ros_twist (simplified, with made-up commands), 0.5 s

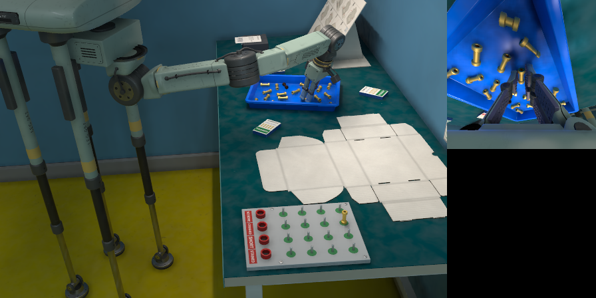R 683 413 28, -32 12 -94, -34 -94 0, 13. Base. Camera 1121 -1182 839, -38 76 -53, 91 41 -7

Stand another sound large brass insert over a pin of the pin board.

twist: {linear: {x: 0.037, y: -0.087, z: 0.108}, angular: {x: -0.03, y: -0.17, z: -0.09}}
gripper: {position: 0.008}
cmd_vel: {linear: {x: 0.000, y: 0.000}, angular: {z: 0.000}}
